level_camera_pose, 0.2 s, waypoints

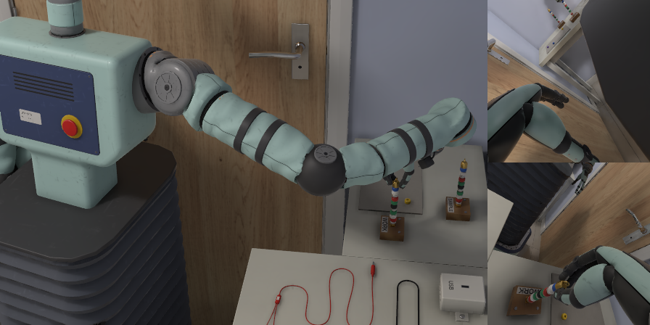R 276 968 1307, 0 100 0, -73 0 69, 11, tips 13 28 105, 20 52 105, 5 51 105. L -327 1021 1592, 0 100 0, -100 0 0, 81, tips 13 10 103, 18 -89 104, 3 -90 105. Base. Camera 1102, -2 57 82, 100 4 0
R569742577500600500427500569011t500500500i500500500m500500500 L418755648500600500400500500081t500500500i500500500m500500500 B500500500

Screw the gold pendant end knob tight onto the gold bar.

R569742577500600500431500572004t500502500i500498500m500495500
